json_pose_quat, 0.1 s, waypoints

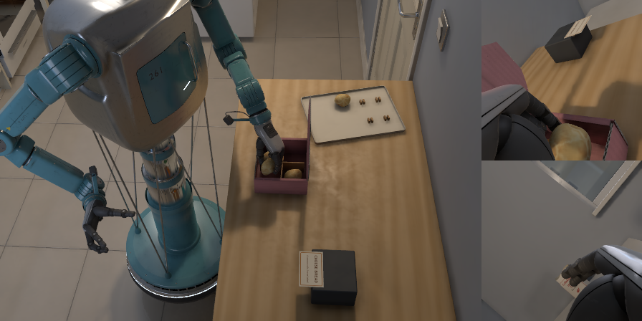R 223 -376 137, 98 12 15, 11 -99 8, 96, tips 15 -12 123, 21 106 124, 4 106 125. L 406 59 73, 1 -16 -99, -98 18 -4, 26, tips 15 -18 124, 15 -73 126, 6 -45 64. Base. Camera 987 -801 1309, -41 51 -76, 82 57 -5
{"right": {"position": [0.223, -0.376, 0.137], "rotation": [0.018, -0.650, -0.065, -0.757], "gripper": 0.096, "thumb": [0.015, -0.012, 0.123], "index": [0.021, 0.106, 0.124], "middle": [0.004, 0.106, 0.125]}, "left": {"position": [0.406, 0.059, 0.073], "rotation": [0.046, 0.636, -0.767, 0.066], "gripper": 0.026, "thumb": [0.015, -0.018, 0.124], "index": [0.015, -0.073, 0.126], "middle": [0.006, -0.045, 0.064]}, "base": [0.000, 0.000, 0.000]}

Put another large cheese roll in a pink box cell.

{"left": {"position": [0.406, 0.060, 0.048], "rotation": [0.045, 0.636, -0.767, 0.066], "gripper": 0.011, "thumb": [0.016, -0.025, 0.124], "index": [0.016, -0.066, 0.125], "middle": [0.006, -0.044, 0.065]}}
